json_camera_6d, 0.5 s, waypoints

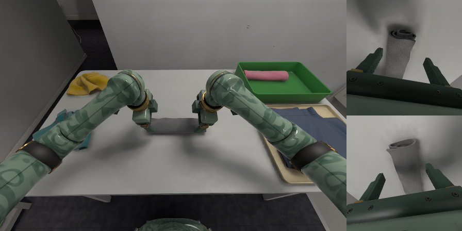R 93 13 539, -18 41 89, 0 91 -42, 90. L -82 10 541, 18 40 90, 0 -91 41, 91. Base. Head 0 52. Camera 511, 0 -61 -79
{"right": {"position": [0.093, 0.013, 0.539], "rotation": [0.983, 0.080, 0.167, -0.004, 0.910, -0.416], "gripper": 0.090}, "left": {"position": [-0.082, 0.010, 0.541], "rotation": [-0.983, 0.075, 0.169, 0.000, -0.914, 0.405], "gripper": 0.091}, "base": [0.000, 0.000, 0.000], "head": [-0.001, 0.909]}

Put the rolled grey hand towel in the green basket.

{"right": {"position": [0.086, 0.036, 0.579], "rotation": [0.995, 0.046, 0.089, -0.005, 0.908, -0.418], "gripper": 0.094}, "left": {"position": [-0.076, 0.033, 0.582], "rotation": [-0.995, 0.041, 0.093, 0.000, -0.912, 0.409], "gripper": 0.092}, "base": [0.000, 0.000, 0.000], "head": [0.000, 0.908]}
